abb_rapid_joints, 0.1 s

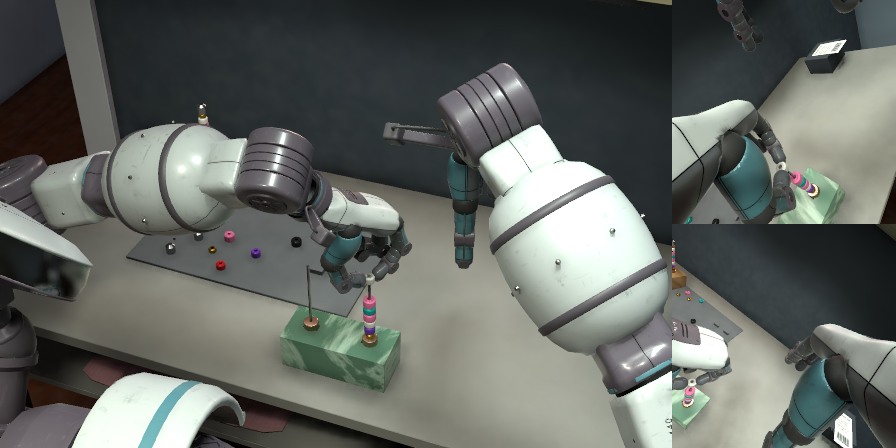R joints 97 78 -22 125 -99 97 -140, 590 -403 306, 0 0 -100, 100 0 0, 119, tips 21 -14 152, 30 130 154, 6 130 155. L joints 117 7 -69 112 55 -92 56, 595 -265 169, 1 -1 -100, -77 64 -2, 1, tips 24 -42 133, 27 -73 135, 9 -54 82. Torso joints 271. Base. Camera -407 -519 1071, 76 22 -61, 26 -96 -3
T_ROB_R: MoveAbsJ [96.6,77.8,-22.4,125.4,-98.6,97.3,-140.4], vmax, fine, tool0;
T_ROB_R: g_MoveTo 119.0;
T_ROB_R: Set_thumb [21.3,-13.6,151.9];
T_ROB_R: Set_index [29.9,129.6,153.6];
T_ROB_R: Set_middle [5.8,130.3,154.5];
T_ROB_L: MoveAbsJ [116.6,6.9,-69.3,112.2,54.5,-92.0,55.9], vmax, fine, tool0;
T_ROB_L: g_MoveTo 1.5;
T_ROB_L: Set_thumb [23.9,-41.9,132.5];
T_ROB_L: Set_index [27.4,-73.2,134.7];
T_ROB_L: Set_middle [8.5,-54.4,81.5];
Set_torso [271.2];
Set_base [0.0,0.0,0.0];

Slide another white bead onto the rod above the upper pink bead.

T_ROB_R: Set_thumb [21.2,-13.5,151.9];
T_ROB_R: Set_index [30.0,129.5,153.6];
T_ROB_L: MoveAbsJ [115.8,7.1,-69.9,112.4,53.7,-91.5,55.9], vmax, fine, tool0;
T_ROB_L: g_MoveTo 0.0;
T_ROB_L: Set_thumb [25.8,-44.9,131.5];
T_ROB_L: Set_index [27.8,-70.8,133.8];
T_ROB_L: Set_middle [8.5,-55.4,80.6];
